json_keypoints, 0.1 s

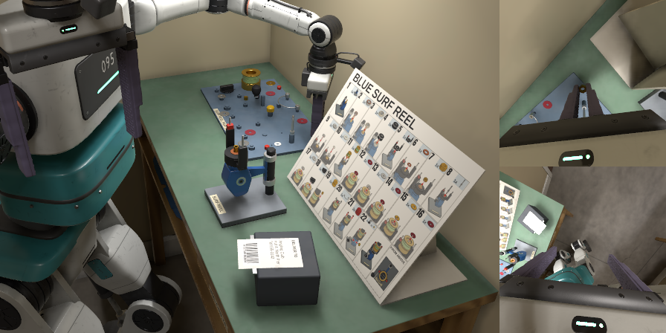R 243 -278 405, 0 0 -100, -63 -78 0, 128. L 485 412 61, 0 0 -100, -5 -100 0, 17. Base. Camera 552 -786 757, -16 81 -56, 98 20 1
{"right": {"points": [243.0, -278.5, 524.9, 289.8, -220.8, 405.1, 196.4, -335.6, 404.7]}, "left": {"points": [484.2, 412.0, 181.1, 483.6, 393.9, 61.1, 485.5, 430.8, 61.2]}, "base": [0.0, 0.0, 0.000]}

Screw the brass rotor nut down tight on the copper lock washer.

{"right": {"points": [242.7, -278.5, 524.6, 289.6, -220.8, 404.9, 196.2, -335.6, 404.4]}, "left": {"points": [471.0, 375.8, 210.2, 469.7, 366.0, 90.1, 472.0, 386.2, 90.2]}}
